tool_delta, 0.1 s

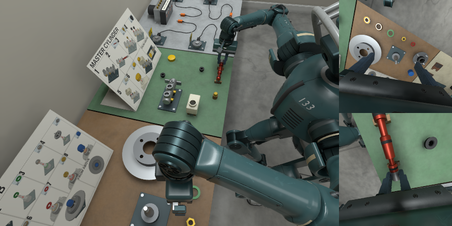R 233 755 820, 0 100 0, -96 0 27, 20. L -5 483 123, 0 100 0, -2 0 -100, 110. Base. Camera 1593, -5 83 55, 100 6 0

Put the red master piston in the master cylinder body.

R503522464500500500491 L500500500 B500500500
